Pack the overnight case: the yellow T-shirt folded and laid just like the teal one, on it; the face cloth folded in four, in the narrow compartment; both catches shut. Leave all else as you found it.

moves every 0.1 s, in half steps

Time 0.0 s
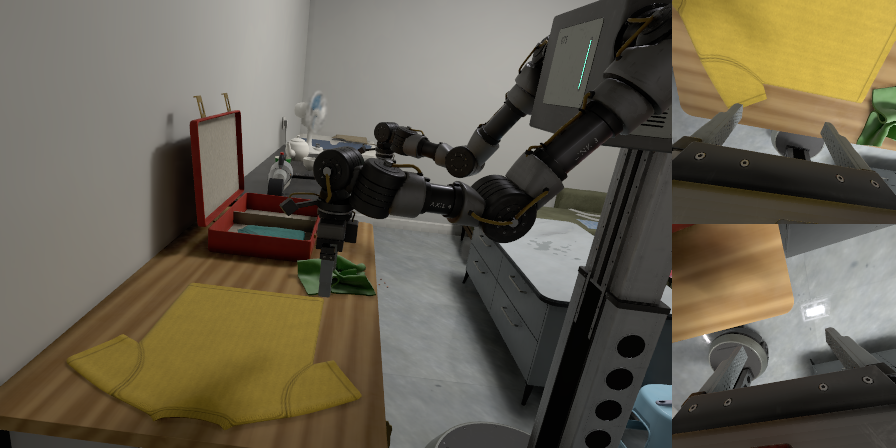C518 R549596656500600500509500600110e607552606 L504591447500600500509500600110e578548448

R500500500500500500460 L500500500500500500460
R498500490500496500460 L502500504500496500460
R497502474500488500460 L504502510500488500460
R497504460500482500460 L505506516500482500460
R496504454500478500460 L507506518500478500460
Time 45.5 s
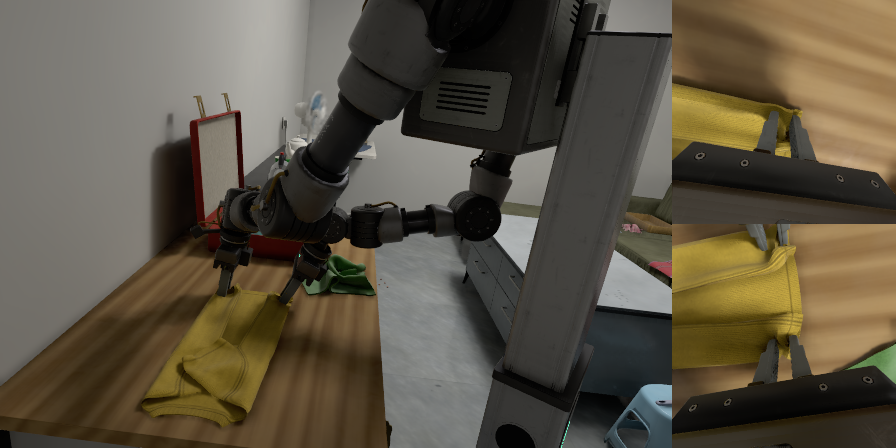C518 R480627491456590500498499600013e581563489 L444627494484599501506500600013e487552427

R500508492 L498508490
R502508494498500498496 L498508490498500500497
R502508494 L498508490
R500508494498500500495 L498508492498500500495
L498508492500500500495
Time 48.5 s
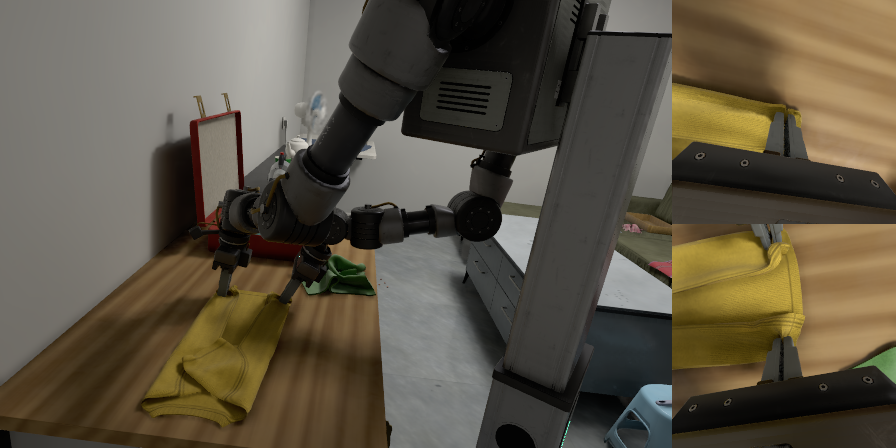C518 R480627489455590500498500600002e581563488 L444627492484599501506500600004e487553425

hold
hold
hold
hold
hold
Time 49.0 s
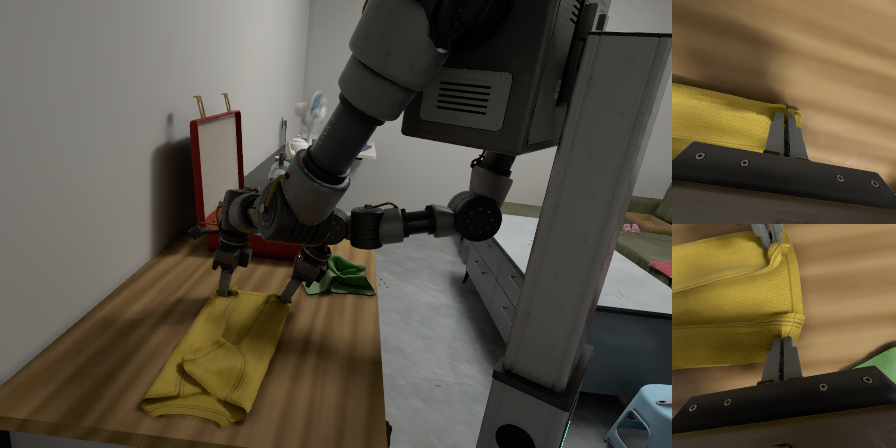C518 R480627489455590500498500600002e581563489 L444627492484599501506500600004e487553425

hold
hold
hold
hold
hold
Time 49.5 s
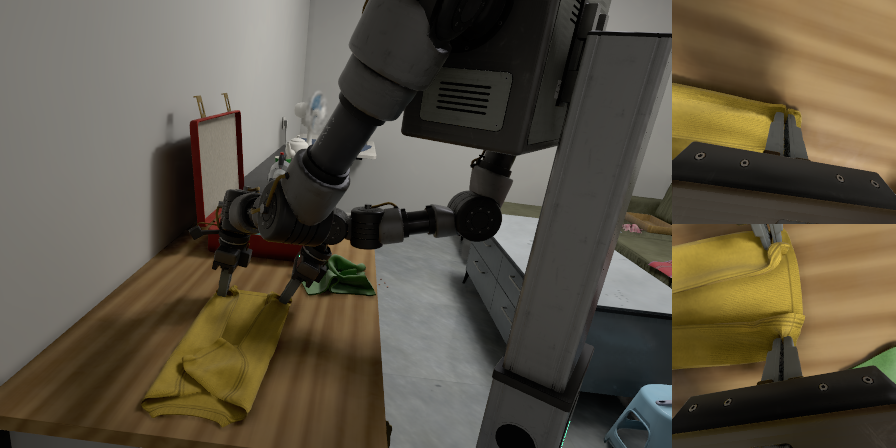C518 R480627489455590500498500600002e581563489 L444627492484599501506500600004e487553425

hold
hold
hold
hold
hold
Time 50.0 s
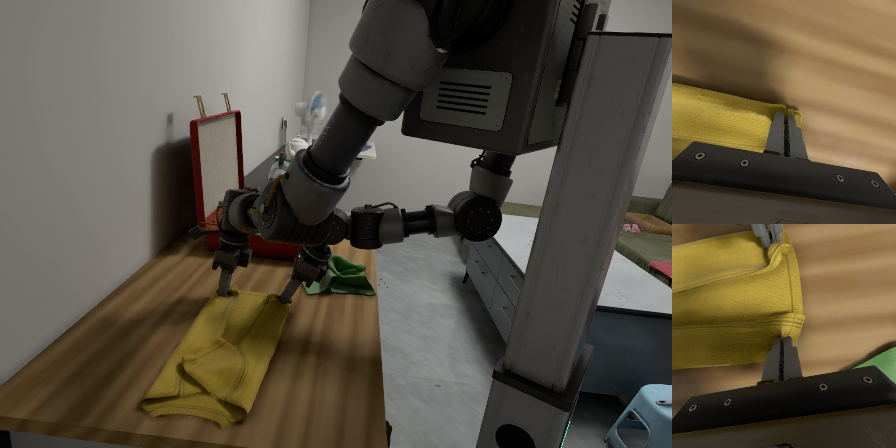C518 R480627489455590500498500600002e581563489 L444627492484599501506500600004e487553425

hold
hold
hold
hold
hold
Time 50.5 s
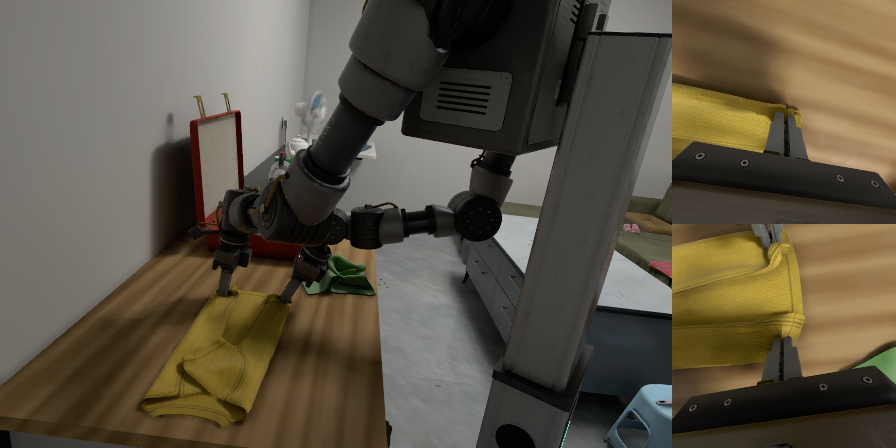C518 R480627489455590500498500600002e581563489 L444627492484599501506500600004e487553425

hold
hold
hold
hold
hold
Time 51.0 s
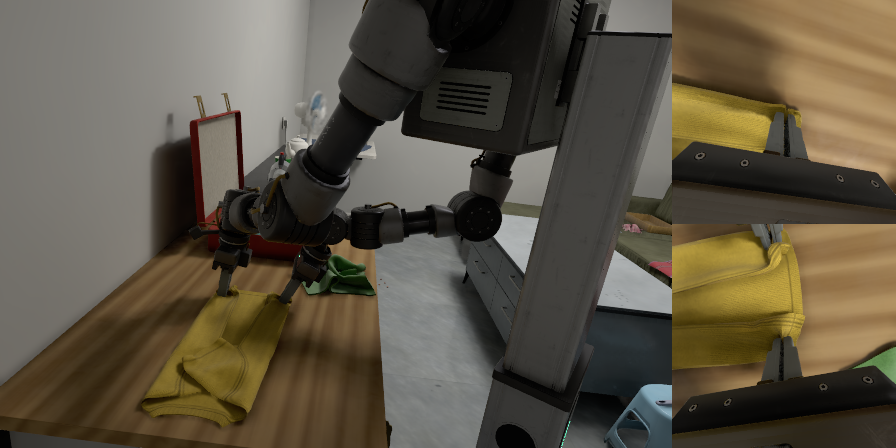C518 R480627489455590500498500600002e581563489 L444627492484599501506500600004e487553425

hold
hold
R500500494500500500500 L498498492500500502500
R500490490500498502500 L498488488500500506500
R498480486498498506500 L498478486500500508500
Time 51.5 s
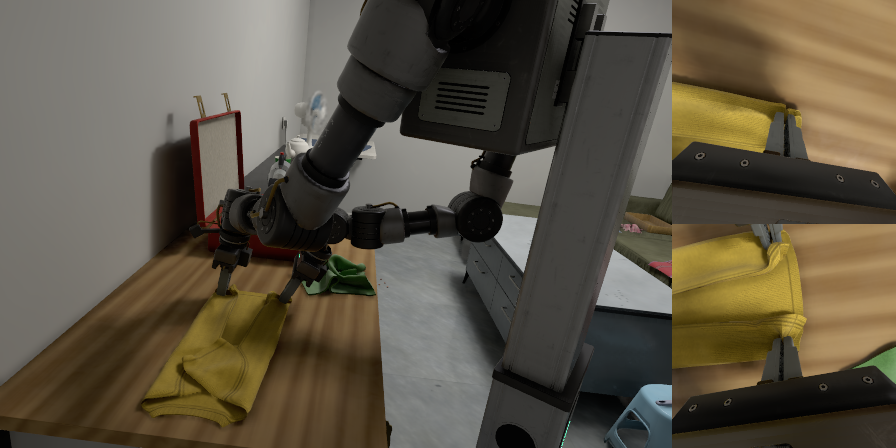C518 R480625488454589499498500600002e582564488 L444626491482598501506500600004e487554423

R501472484498498508500 L501470484500500508500
R501470482500498508500 L501468480500500508500
R501468478500498508500 L501468480500500508500
R499468476500498508500 L499468476500500510500
R497468474500498510500 L497468472500500510500
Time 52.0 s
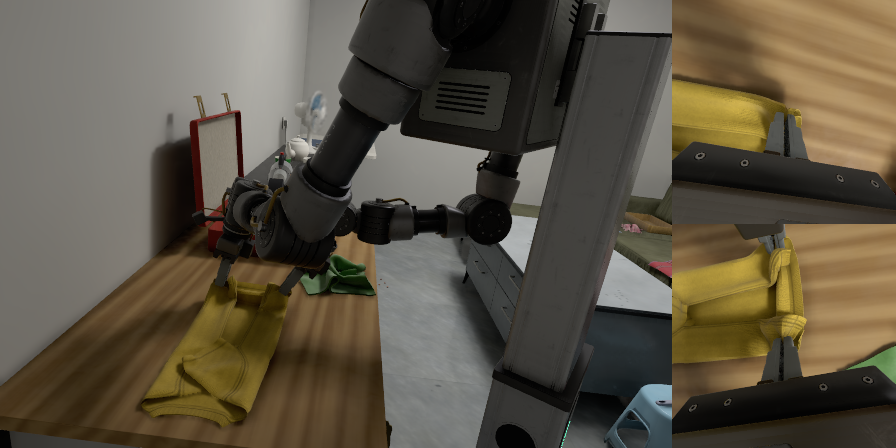C518 R480617482448585498496500600002e586564487 L444617485474596502506500600004e488557414

R497466470500498510500 L497468470500500508500
R497466466500498508500 L499466468500500508500
R497466464500498508500 L499466462500500510500
R497468462498498510500 L497468460500500510500
R497470460498496510500 L495472458500500508500
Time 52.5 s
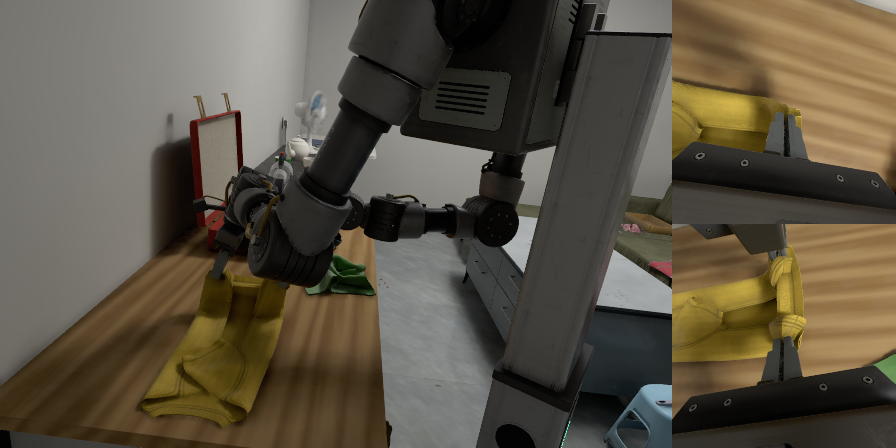C518 R479608473441580496494501600002e588564485 L443607475466594502507500600004e488559402

R497474458500496508500 L495474460500500508500
R497478458500498508500 L497478458500500508500
R497482460500500506500 L497480458500500506500
R497482460500500506500 L499484458500500504500
R497484460500498504500e490498502 L497486460500500504500
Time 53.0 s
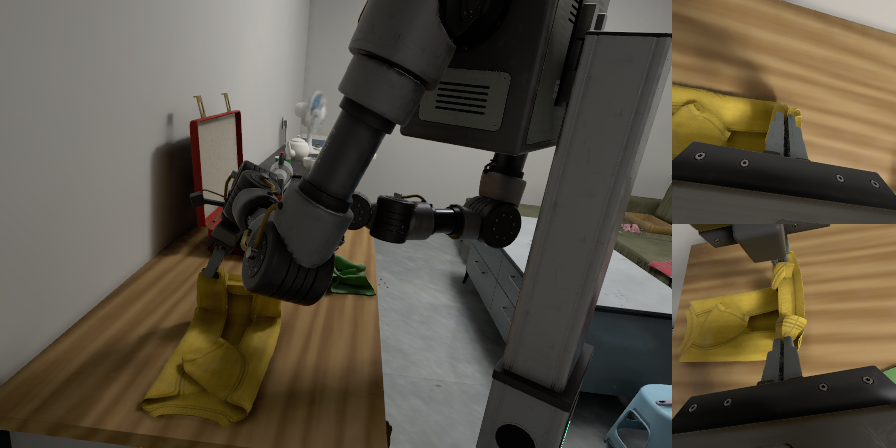C518 R479602462436577495492500600002e588564482 L443602464461592502507500600004e488560391

R497488460500498504500e488500514 L497488460500500506500
R497490464500498504500e488500510 L497488462
R499490466e488500508 L497492464500500504500
R499492466500500504500e484498511 L499492466500500504500
R499494470500500504500e484498513 L499494470
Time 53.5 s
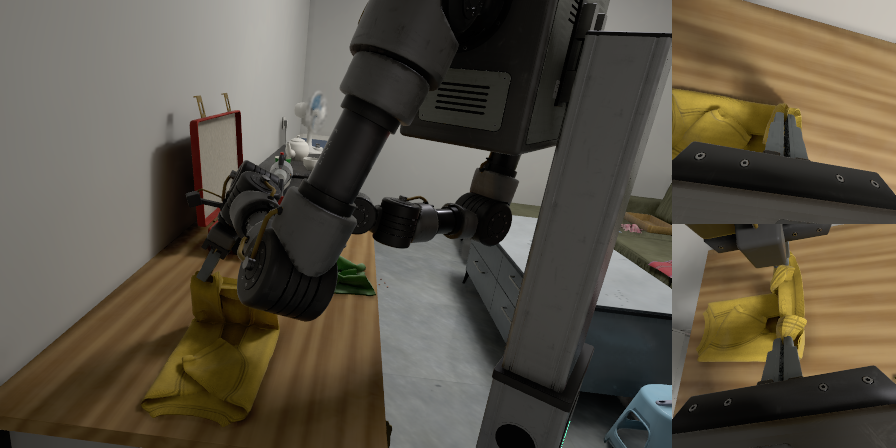C518 R478600452433574494491500600002e584564485 L442599454457590503507500600004e489559380

R499496476e488498508 L499496474500500502500
R498498486e492500504
Re498500502 L498500496
hold
L500500500
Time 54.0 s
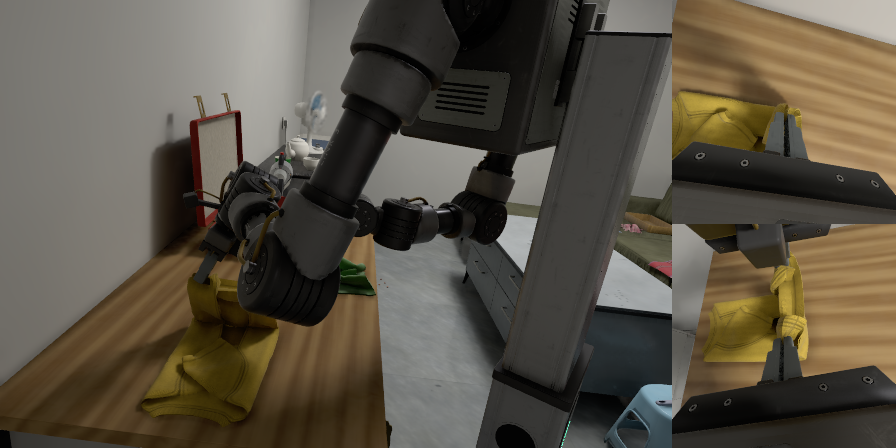C518 R478599450433574494491500600002e582564486 L442599452457590503507500600004e490559377

hold
hold
hold
R500500502 L500500502 B500500501
L500500504 B500500503
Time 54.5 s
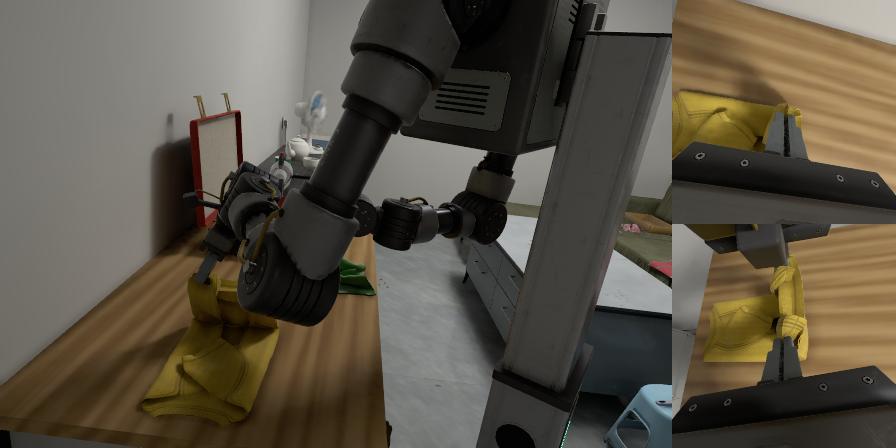C518 R478599450433574494491500600002e582564486 L442599452457590503507500600004e490559377

R502498502 L502500504500502500500 B500500504
R502498504 L502498504 B500500506
R502500504500502502500 L502498506 B500500507
R502500506 L502500510500502502500 B500500508
R502500508500502500500 L502500512 B500500509
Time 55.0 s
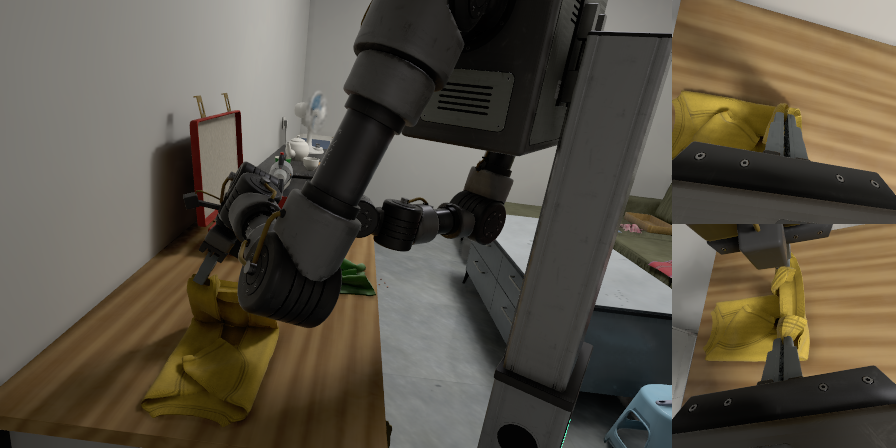C518 R478599449433574493490500599002e582564487 L442599450456590503507501600004e490559376

R502500512500504500500 L500500514500502500500 B500500511
R502500514500504500500 L503500516500504498500 B500500512
R502500514500504500500 L503500520500504500500 B500500513
R503500516500504500500 L503500522500504500500 B500500514
R503500518500504500500 L501500524500506500500 B500500515
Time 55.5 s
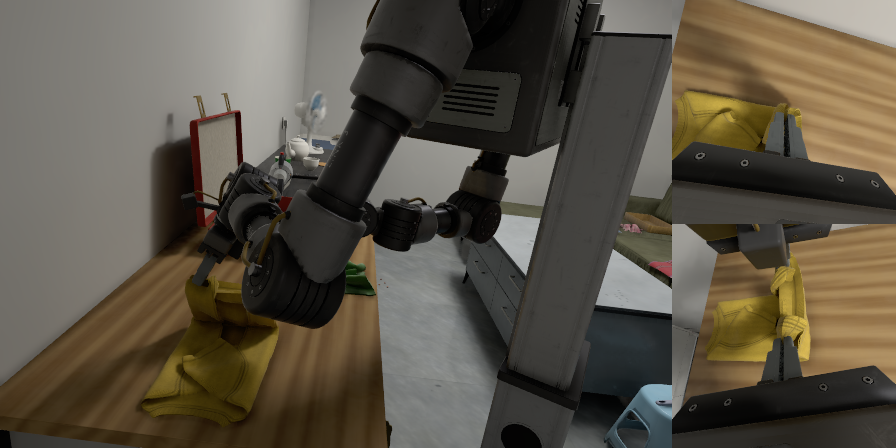C518 R478599448433574492489500599002e580564488 L442599449456590502505500600004e491559375

R503500520500506500500 L503500526500506500500 B500500516
R503500520500506500500 L505498528500506500500 B500500517
R503500520500506500500 L505498530500506500500 B500500519
R503500522500508500500 L505500530500506500500 B500500520
R505500524500508500500 L505500532500508500500 B500500520
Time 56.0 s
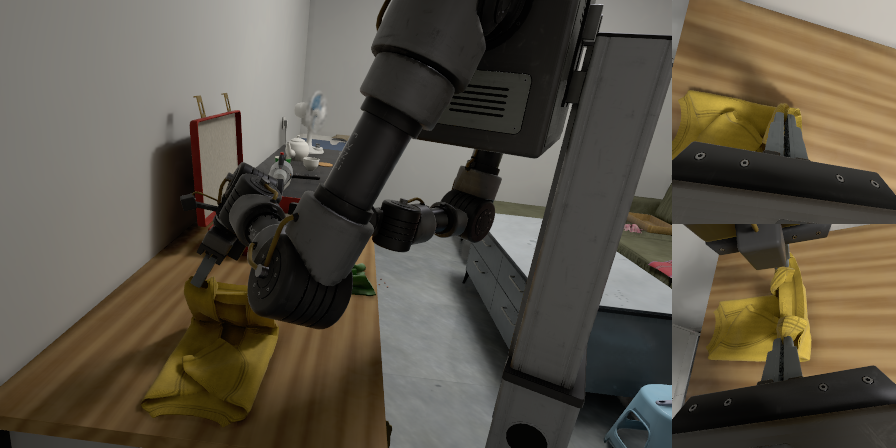C518 R477599447433574492488500599002e577564490 L442599447456590501504501600004e493559375

R505500526500508500500 L505500536500508500500 B500500520
R505500528500508500500 L505500538500508500500 B500500521
R505500528500508500500 L505500540502508500500 B500500522
R505500528500508500500 L505498540502508500500 B500500523
R503500530500508500500 L505500538500508500500 B500500523
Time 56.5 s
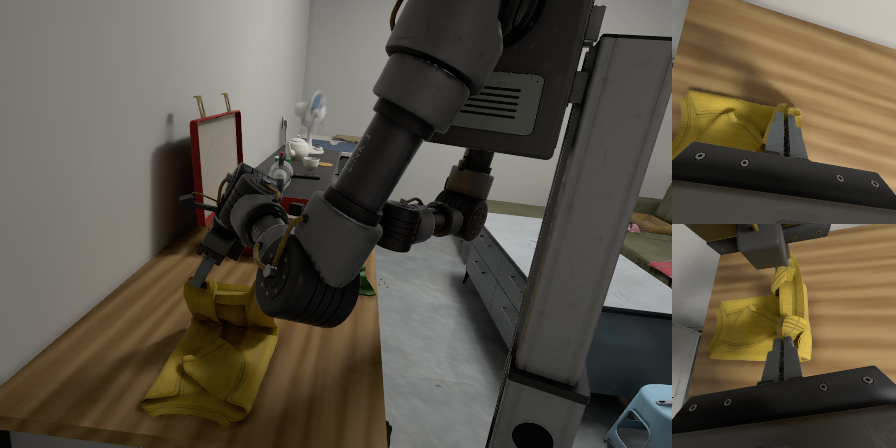C518 R477599446433574491487501599002e575565493 L442599447456590502504500600004e496558375

R505500532500510500500 L505500542500510500500 B500500524
R505500532500510500500 L505500544500510500500 B500500525
R505500532500510500500 L507500544500508500500 B500500525
R505500534502510500500 L506498546500508500500 B500500525
R505500534502510500500 L506500546500510500500 B500500525
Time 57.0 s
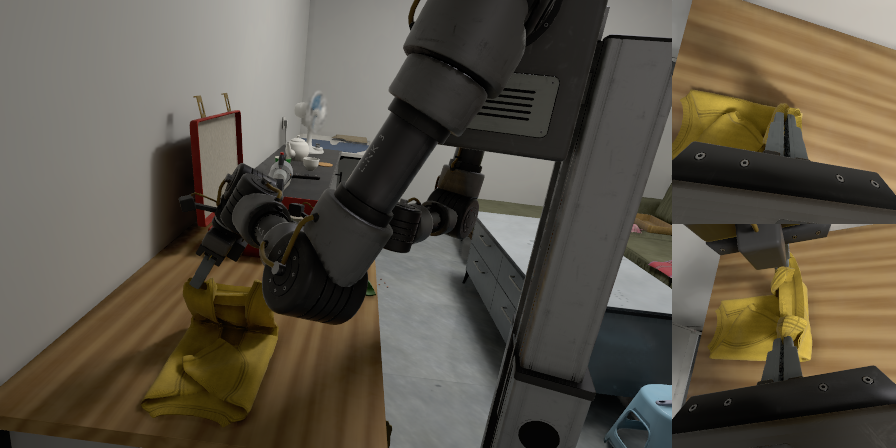C518 R477599446433574491487500599002e571565496 L442599446456590501503500600004e498557376

R505500534500510500500 L506498546500510500500 B500500525
R505500534500510500500 L506500546500510500500 B500500525
R505500534500510500500 L504500548500510500500 B500500525
R505500534500510500500e503500516 L506500548500510500500 B500500525
R505500534500510500500 L506498546500510500500 B500500525
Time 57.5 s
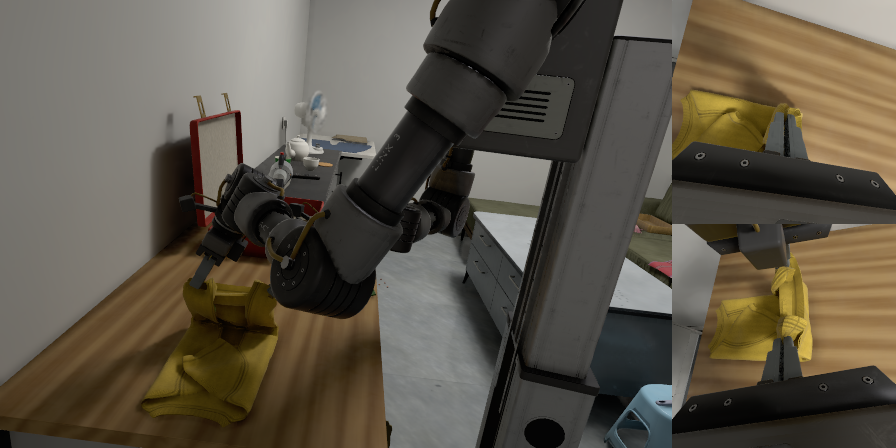C518 R477599446433574491487501599002e567566498 L442599446456590501503501600004e500556377

R505500534500510500500 L506498546502510500500 B500500524
R505500534500510500500 L504500546500510500500 B500500525
R505500534500510500500 L506500546500510500500 B500500524
R505500534500510500500 L505498544500510500500 B500500523
R505500532502510500500 L507500544500510500500 B500500523
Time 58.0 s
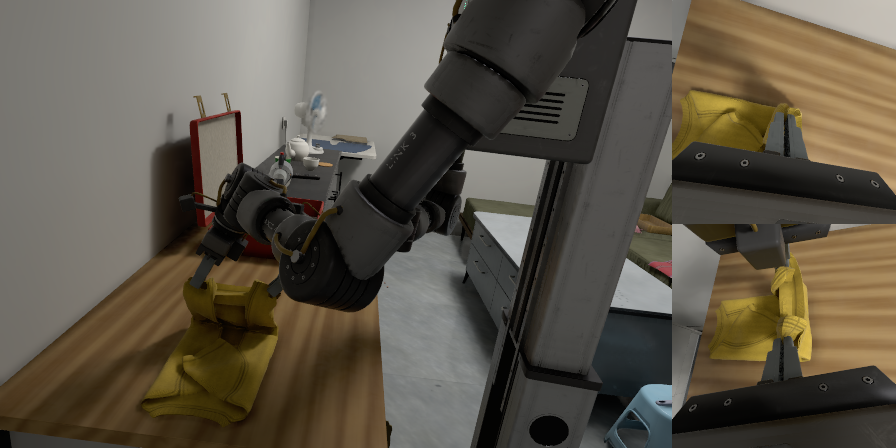C518 R477599446433574491487501599002e563566501 L441599447456590501504500600004e502554378

R505500532502510500500 L507500544500510500500 B500500523
R505500530500510500500 L505500542500508500500 B500500522
R505500532500510500500 L505498542500508500500 B500500521
R505500530500510500500e504500514 L505498542502510500500 B500500520
R505500530500508500500e502500514 L505498540502510500500 B500500519
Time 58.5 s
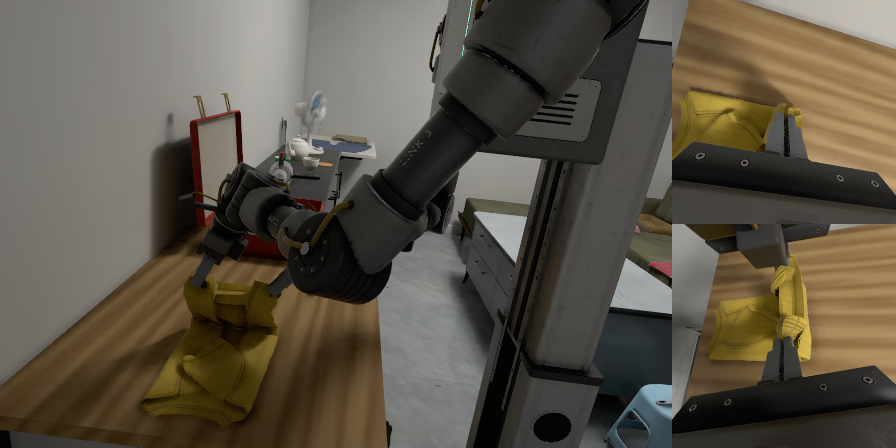C518 R477599447433574491488500599002e560566502 L442599447456590502505500600004e505552380

R503500528500508500500 L505500538500508500500 B500500518
R503500526500508500500 L505500536500508500500e485488524 B500500518
R505500524500508500500 L505500534500506500500e487488522 B500500517
R505500524500506500500 L505500532500506500500 B500500516
R503500524500506500500 L505500532500506500500 B500500514
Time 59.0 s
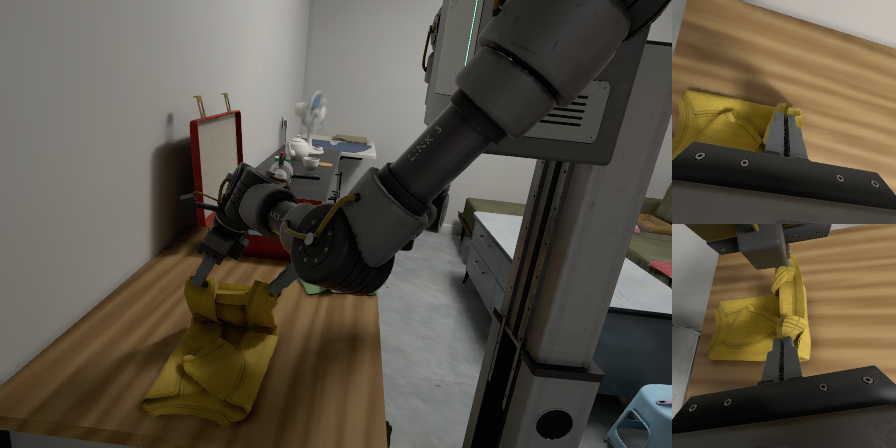C518 R477599447433574491488501599002e557566503 L442599448456590502505500600004e506549381

R503500522500508500500 L505500530500506500500 B500500513
R503500520500506500500 L503498528500506500500 B500500512
R503500518500506500500 L503498524500506500500 B500500511
R501500516 L503500522500506500500 B500500510
R502500514500504500500 L503500520 B500500508
